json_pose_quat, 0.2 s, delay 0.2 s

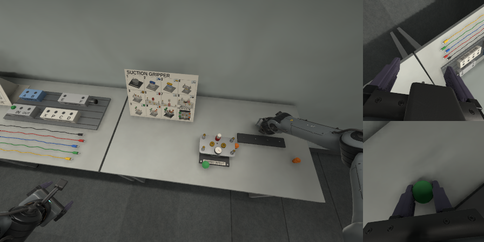R 525 -606 26, 36 -43 -83, -77 -64 0, 37. L 348 423 243, 41 24 -88, 73 49 47, 94. Base. Camera 224 -15 849, 47 -11 -87, -22 -98 0
{"right": {"position": [0.525, -0.606, 0.026], "rotation": [0.122, 0.866, -0.405, 0.265], "gripper": 0.037}, "left": {"position": [0.348, 0.423, 0.243], "rotation": [0.127, 0.461, 0.853, 0.207], "gripper": 0.094}, "base": [0.000, 0.000, 0.000]}

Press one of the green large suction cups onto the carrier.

{"right": {"position": [0.518, -0.596, 0.043], "gripper": 0.035}}
